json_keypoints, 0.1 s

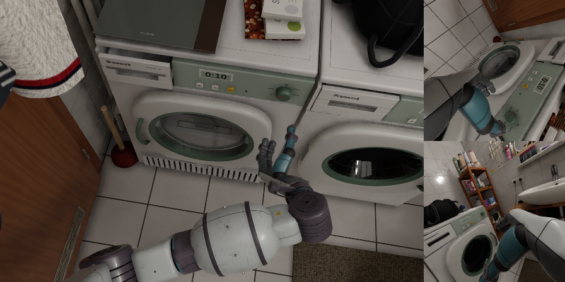R 674 -45 773, 51 68 -52, 86 -45 24, 119, tips 21 -14 152, 30 130 154, 6 130 155. L 746 383 764, 71 71 0, 29 -29 91, 82, tips 21 -6 153, 30 -109 155, 5 -109 154. Camera 341 161 1626, 27 33 -90, 81 -58 3
{"right": {"points": [613.1, -127.0, 836.0, 614.1, -13.5, 756.4, 733.6, -76.4, 789.6], "thumb": [21.3, -13.6, 151.9], "index": [29.9, 129.6, 153.6], "middle": [5.8, 130.3, 154.5]}, "left": {"points": [661.1, 297.7, 764.7, 760.7, 368.0, 811.0, 730.8, 397.5, 717.8], "thumb": [21.4, -6.1, 153.0], "index": [29.9, -108.6, 154.5], "middle": [5.4, -108.7, 154.4]}}

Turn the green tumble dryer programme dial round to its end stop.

{"right": {"points": [613.2, -127.1, 835.8, 614.3, -13.6, 756.1, 733.7, -76.5, 789.4], "thumb": [21.2, -13.5, 151.9], "index": [30.0, 129.5, 153.6], "middle": [5.7, 130.2, 154.5]}, "left": {"points": [653.2, 289.0, 764.1, 749.7, 362.3, 813.9, 724.5, 387.4, 715.1], "thumb": [21.5, -4.7, 153.0], "index": [29.8, -110.9, 154.5], "middle": [5.4, -110.0, 154.4]}}
